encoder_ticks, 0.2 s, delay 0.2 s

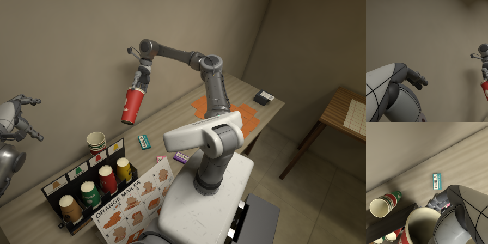R joints 79 82 -84 66 -50 89 -105, 610 -405 464, -19 87 -46, 13 -45 -89, 82, tips 11 3 134, 25 102 136, 7 101 135, -11 98 131. L joints 63 59 -29 122 79 -52 45, 617 69 629, 8 -61 -79, -73 50 -47, 104, tips 9 10 133, 26 -112 135, 7 -113 135, -11 -44 71. Torso joints 883. Base. Camera 18 325 1164, 28 -67 -69, -87 -48 12
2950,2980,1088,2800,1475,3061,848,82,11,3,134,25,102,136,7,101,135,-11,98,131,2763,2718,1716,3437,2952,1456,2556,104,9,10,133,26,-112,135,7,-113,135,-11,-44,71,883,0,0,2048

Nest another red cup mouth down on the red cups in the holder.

2824,2964,1137,2952,1736,2898,946,67,9,10,134,24,98,136,6,99,135,-11,97,131,2764,2717,1716,3435,2952,1456,2554,104,9,10,133,26,-112,135,7,-112,135,-11,-44,71,882,0,0,2048
